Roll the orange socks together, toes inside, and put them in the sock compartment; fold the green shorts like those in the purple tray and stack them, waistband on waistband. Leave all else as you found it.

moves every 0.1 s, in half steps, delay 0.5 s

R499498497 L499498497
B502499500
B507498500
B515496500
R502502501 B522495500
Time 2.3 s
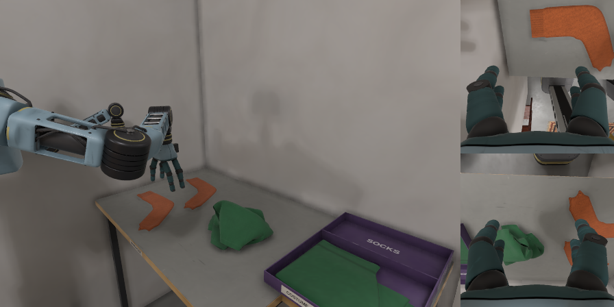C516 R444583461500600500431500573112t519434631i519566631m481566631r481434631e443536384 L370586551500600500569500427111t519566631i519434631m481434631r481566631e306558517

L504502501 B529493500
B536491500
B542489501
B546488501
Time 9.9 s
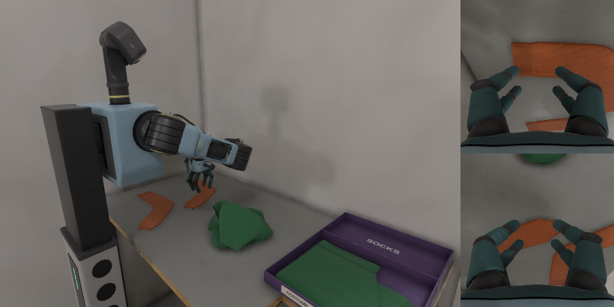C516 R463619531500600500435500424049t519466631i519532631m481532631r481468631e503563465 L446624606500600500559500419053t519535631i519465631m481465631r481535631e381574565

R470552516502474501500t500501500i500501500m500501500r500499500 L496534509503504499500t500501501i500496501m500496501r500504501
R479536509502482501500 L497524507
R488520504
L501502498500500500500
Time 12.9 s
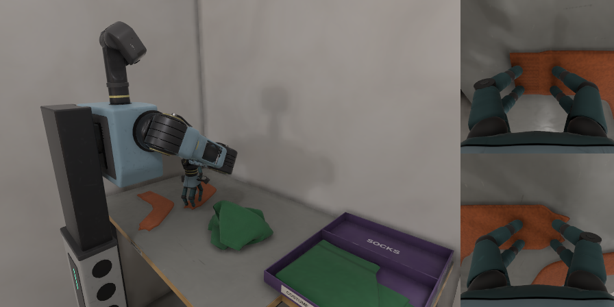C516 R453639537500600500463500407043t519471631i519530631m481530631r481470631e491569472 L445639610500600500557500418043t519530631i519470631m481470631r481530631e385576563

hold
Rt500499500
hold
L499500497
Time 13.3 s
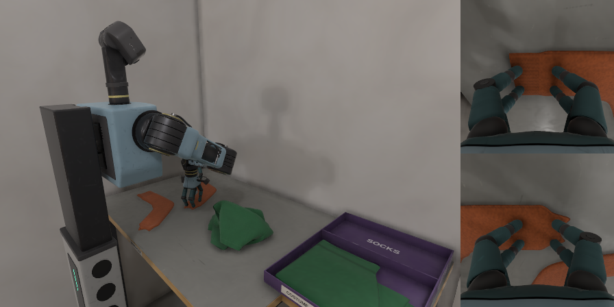C516 R453639537500600500463500407043t519470631i519530631m481530631r481470631e491569472 L445639610500600500557500418043t519530631i519470631m481470631r481530631e385576563

R500502496
L499502497
Ri500500499
Li500500499
R501504498t500502500i500498500m500498501r500503500 Lt500498500i500502500m500502500r500498500
Rt500506499i500491499m500491499r500510498 L500504496t500494499i500509498m500509498r500491498
R502504501t500514497i500480495m500480495r500521494 L502502494t500487497i500520495m500520495r500480495
R502502501t500523492i500467487m500467487r500534486 L503502493t500478492i500532487m500533487r500467487
R501502503t500523492i500469486m500469486r500532486 L503502493t500477491i500532485m500532485r500467485
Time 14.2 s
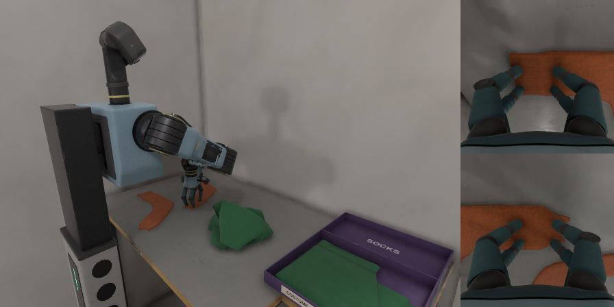C516 R453639537500600501463500407044t519469631i519530631m481530631r481470632e491569472 L445639610500600500557500418044t519530631i519470631m481470631r481530631e385576563

R501500503t500514496i500482493m500483493r500518493 L503500493t500485495i500519492m500519491r500480491
R501500503t500505500i500495500m500491498r500509498 L501500492t500496501i500504501m500510497r500489497
R501502503t500502501i500498501m500495499r500506499 L501500492t500499502i500500503m500506499r500493499
R503504503t500498502i500506503m500502502r500497502 L503502493t500504503i500492505m500498502r500502502
R503504503t500493503i500512505m500509504r500490504 L503504493t500509504i500485506m500491504r500509504
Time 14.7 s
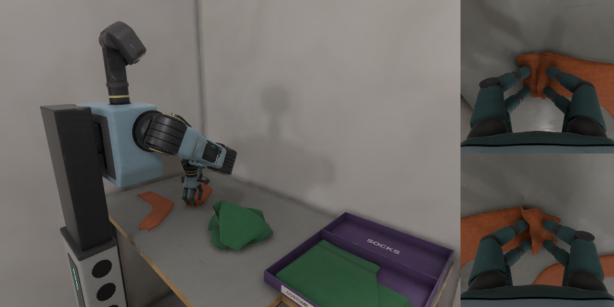C516 R453640537500600500463500407012t519483628i519512627m481512627r481488627e491569472 L445640610500600500557500418013t519517628i519488627m481488627r481513627e385576563

R503504503t500494503i500511505r500491504 Lt500507503i500486506m500492504
R503504503t500493504i500509504m500508504r500491504 L503504493t500505503i500487506m500492504r500509504
R503506503t500498502i500504502m500504502r500497502 Lt500501502i500493504m500497503r500504503
R503506503t500504499i500493498m500493498r500507498 L505506493t500495499i500505499m500508498r500492498
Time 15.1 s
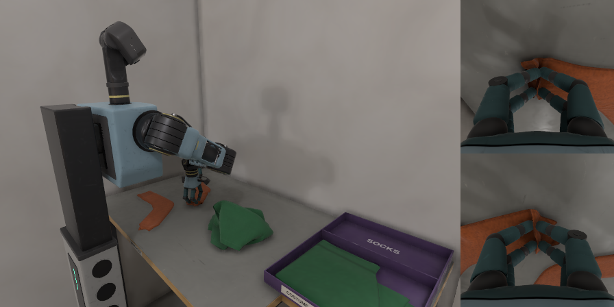C516 R453640538500600500463500407000t519489628i519505626m481509627r481492627e490569473 L446640609500600500557500418000t519510627i519497624m481491627r481508627e385576562

R505506504t500512494i500480491m500480491r500521491 Lt500486494i500520491m500522490r500478490
R505506504t500520490i500469482m500468482r500531482 L503506493t500478488i500532481m500533480r500467480
R503502503t500521488i500469479m500469479r500531478 L503502493t500480490i500528482m500529481r500470481
R501502503t500521488i500469478m500468477r500532477 Lt500481489i500526481m500532477r500468477
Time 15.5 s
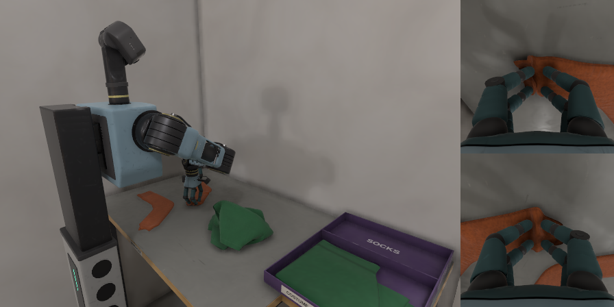C516 R453639539500600500463500407012t519485630i519514630m481514630r481486630e490568473 L446639608500600500557500418012t519516630i519488629m481485630r481514630e385576562

R501502503m500467477 L503502493t500481489i500527480m500533476r500467476
R501502503i500469477r500532476 L503502493t500480488m500534475r500466475
R501502503 L503502493i500528479
L503504493
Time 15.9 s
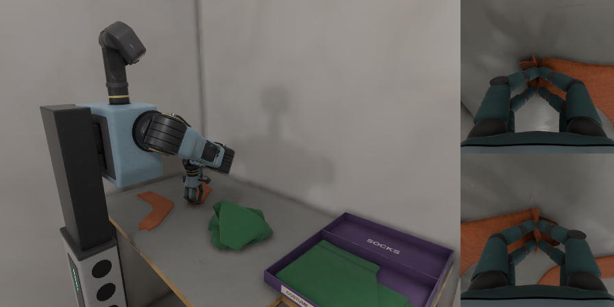C516 R454640540500600500463500407000t519491628i519507628m481508628r481492628e489568473 L447640608500600500557500418000t519507628i519497626m481492629r481508628e386577562

R502504501
hold
hold
hold
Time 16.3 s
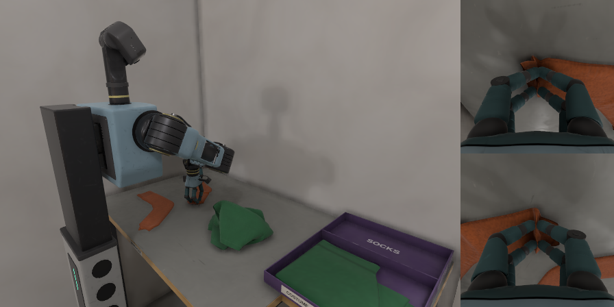C516 R454640540500600500463500407000t519491628i519507628m481508628r481492628e489568474 L447640607500600500557500418000t519507628i519497626m481492629r481508629e386577562

hold
hold
R500488500 L500488496
R500472500 L500472494
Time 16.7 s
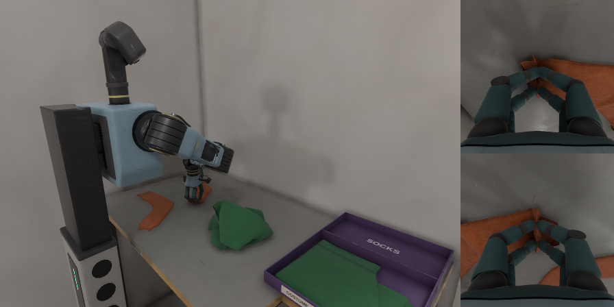C516 R454640541500600500463500407000t519491628i519507628m481508628r481492628e488568474 L447640607500600500557500418000t519507628i519498626m481492629r481507629e386577562

R498456499500498500500r500533476 L499456493
R497446497500496500500 L496446490500496500500
R498442495500490500500 L488442487500492500500
R499442493498486499500 L481442484500486500500
R497444490498482499500 L473442481500482500500
R497446486498480499500 L466444478500480500500
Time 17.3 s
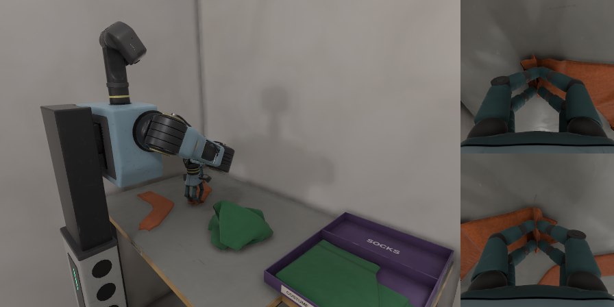C516 R454638541500600500463500407000t519491628i519507628m481508628r481492628e489568474 L448638607500600500557500418000t519507628i519498626m481492629r481508629e385577562

R498450484500480500500 L459450473500482500500
R499456480500482500500 L455456471499482502500
R499462480500484500500 L455462471497484501500
R500470483500486500500 L462472476497488501500t500502504i500495505m500494503r500505503
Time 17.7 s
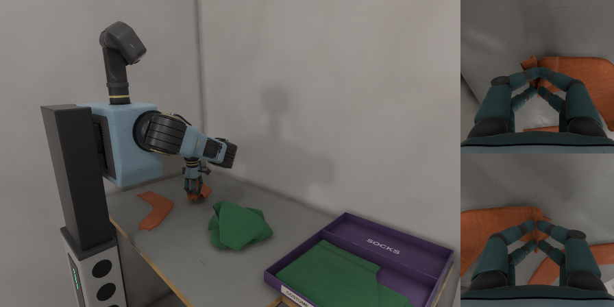C516 R454628541500600500468500405000t519491628i519507628m481508628r481492629e491564475 L446628605500600500561500421000t519507628i519498626m481492629r481508629e382576563

L476484484
R499492493 Lt500500502i500497504m500495502r500505502
Lt500496500i500502501
L499498497t500495500i500504500
